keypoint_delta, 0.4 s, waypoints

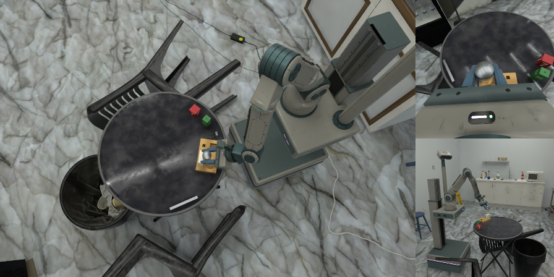R -2 1191 319, -77 63 8, 10 0 99, 36. Base. Camera 2058, 1 95 32, 100 -1 0

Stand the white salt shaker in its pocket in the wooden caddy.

R515572493505501550501502480 B500500500
